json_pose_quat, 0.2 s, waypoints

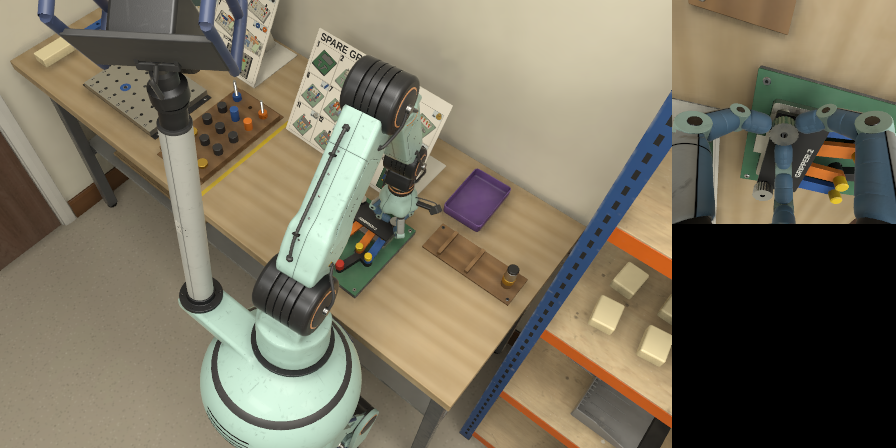R 376 47 45, 0 0 -100, -96 27 0, 26, tips 0 -22 131, 18 10 132, -18 10 132. Base. Camera -372 -378 1322, 43 35 -83, 64 -77 0
{"arm": {"position": [0.376, 0.047, 0.045], "rotation": [0.002, 0.605, -0.796, 0.000], "gripper": 0.026, "thumb": [0.000, -0.022, 0.131], "index": [0.018, 0.010, 0.132], "middle": [-0.018, 0.010, 0.132]}, "base": [0.000, 0.000, 0.000]}

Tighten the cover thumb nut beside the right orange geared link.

{"arm": {"position": [0.376, 0.046, 0.045], "rotation": [0.002, 0.644, -0.765, 0.000], "gripper": 0.027, "index": [0.019, 0.010, 0.132], "middle": [-0.018, 0.011, 0.132]}}
